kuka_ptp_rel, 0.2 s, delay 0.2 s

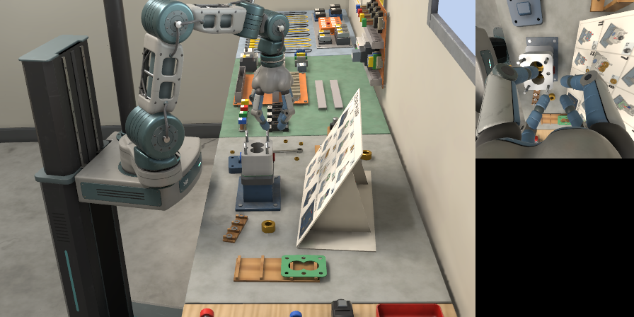R joints 54 -102 6 104 0 70 80, 389 119 1029, 0 0 -100, 84 -55 0, 61, tips 0 -53 157, 28 0 157, 0 28 157, -28 0 157. Torso joints 585. Base. Camera 767 -1436 1713, -27 86 -44, 96 27 -5

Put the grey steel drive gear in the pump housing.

PTP_REL {A1 -8.65, A2 6.04, A3 6.67, A4 -8.54, A5 -0.11, A6 1.83, A7 -0.29}
GRIP(43.9)
SET_thumb({thumb_x 0.0, thumb_y 7.1, thumb_z 0.1})
